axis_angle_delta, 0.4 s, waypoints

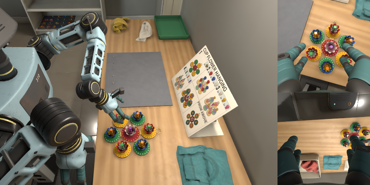R 353 -301 363, 0 0 -100, 0 100 0, 112, tips 19 -66 131, 19 66 131, -19 66 131, -19 -66 131. L 443 4 174, 51 15 -85, 30 -96 1, 80, tips 19 48 131, 19 -48 131, -19 -48 131, -19 48 131. Base. Camera 491 -485 881, 4 65 -76, 100 -2 3

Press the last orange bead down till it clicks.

right position: 0.0 0.0 0.0; rotation: -0.82 -0.57 -0.01 0.1; index: 0.0 0.0 0.0; middle: 0.0 0.0 0.0; ring: 0.0 0.0 0.0
left position: -8.3 -4.1 3.7; rotation: 0.23 -0.76 -0.61 9.7; gripper: 8.0; thumb: 0.0 0.0 0.0; index: 0.0 0.0 0.0; middle: 0.0 -0.1 0.0; ring: 0.0 0.0 0.0
base: 0.0 0.0 0.0
